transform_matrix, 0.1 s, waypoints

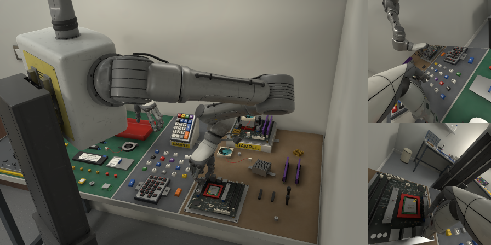R 371 -161 37, -1 1 -100, -100 3 1, 6, tips 17 35 122, 19 67 124, 7 47 78, -11 44 69. L 378 192 133, 0 0 -100, -14 99 0, 104, tips 9 10 133, 25 -112 135, 7 -113 135, -11 -113 131. Base. Camera -307 -903 880, 54 67 -51, 75 -66 -7
right matrix: -0.032 -0.999 -0.014 0.371 -0.999 0.032 0.011 -0.161 -0.010 0.014 -1.000 0.037; gripper: 0.006; thumb: 0.017 0.035 0.122; index: 0.019 0.067 0.124; middle: 0.007 0.047 0.078; ring: -0.011 0.044 0.069
left matrix: -0.990 -0.140 0.003 0.378 -0.140 0.990 -0.003 0.192 -0.003 -0.003 -1.000 0.133; gripper: 0.104; thumb: 0.009 0.010 0.133; index: 0.025 -0.112 0.135; middle: 0.007 -0.113 0.135; ring: -0.011 -0.113 0.131
base: 0.000 0.000 0.000

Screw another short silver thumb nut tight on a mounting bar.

right matrix: 0.671 -0.742 -0.014 0.370 -0.742 -0.670 -0.015 -0.160 0.002 0.020 -1.000 0.038; middle: 0.007 0.047 0.079; ring: -0.011 0.044 0.070
left matrix: -0.990 -0.140 0.003 0.379 -0.140 0.990 -0.005 0.193 -0.002 -0.005 -1.000 0.133
